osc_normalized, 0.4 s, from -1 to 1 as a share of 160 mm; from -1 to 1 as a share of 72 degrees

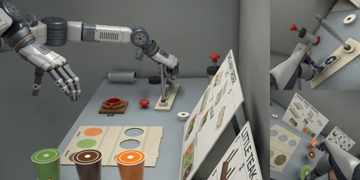R 447 58 251, 0 0 -100, 100 0 0, 96, tips 15 -12 123, 21 106 124, 4 106 125, -13 107 122, -28 104 102. L 602 706 58, -2 26 -97, -100 -4 1, 0, tips 15 -41 124, 16 -54 125, 6 -44 71, -10 -40 63, -21 -39 57. Base. Camera 942 -838 614, -28 89 -35, 96 28 -7

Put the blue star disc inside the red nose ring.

[0.000, 0.000, 0.000, 0.000, 0.000, 0.000, -1.00, 0.000, 0.000, 0.000, 0.000, 0.000, 0.000, 0.000, 0.000, 0.000, 0.000, 0.000, 0.000, 0.000, 0.000, 0.000, -0.054, -0.053, 0.210, -0.026, 0.060, 0.030, 1.00, 0.000, 0.000, 0.000, 0.000, 0.000, 0.000, 0.000, -0.001, -0.022, 0.001, 0.001, -0.022, -0.001, -0.001, -0.017, 0.000, 0.000, 0.000]
